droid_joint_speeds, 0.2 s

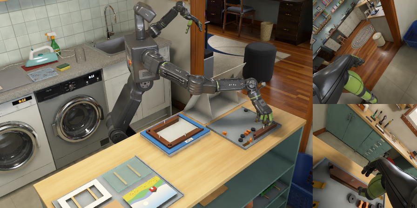R joints 70 60 -70 55 47 -71 69, 547 -630 87, -2 1 -100, 37 -93 -1, 38, tips 15 21 124, 24 74 126, 7 74 126, -10 40 66, -21 39 59. L joints 74 56 -34 101 65 -102 29, 509 337 330, 0 0 -100, -100 0 0, 96, tips 15 12 123, 21 -106 124, 4 -106 125, -13 -107 122, -28 -104 102. Torso joints 465. Base. Camera -333 -1862 1061, 19 84 -50, 96 -26 -6

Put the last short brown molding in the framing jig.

[-0.07, -0.07, -0.01, -0.13, -0.01, 0.12, 0.01, 0.60, 0.000, 0.000, 0.000, 0.000, 0.000, 0.000, 0.000, 0.000, 0.000, 0.000, 0.000, 0.000, 0.000, 0.000, 0.000, 0.00, 0.00, 0.00, 0.01, 0.00, 0.00, 0.00, 0.00, 0.000, 0.000, 0.000, 0.000, 0.000, 0.000, 0.000, 0.000, 0.000, 0.000, 0.000, 0.000, 0.000, 0.000, 0.000, 0.000, 0.000, 0.000, 0.00]
